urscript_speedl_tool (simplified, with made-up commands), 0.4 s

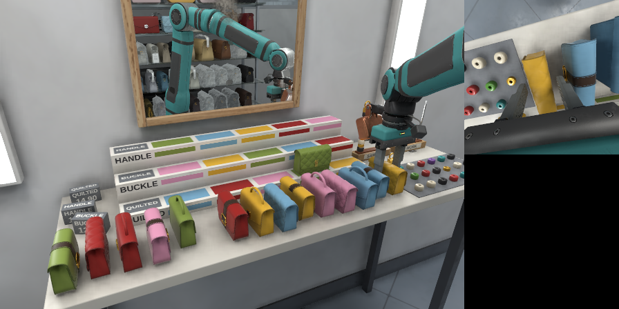R 413 379 767, 0 100 0, -93 0 -37, 52. Base. Camera 436, -1 40 92, 100 1 0

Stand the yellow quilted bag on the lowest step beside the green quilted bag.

speedl(in_tool([0.000, 0.000, 0.001, 0.00, 0.00, 0.00]), a=5)
rq_move(134)
set_base([0.000, 0.000, 0.000])
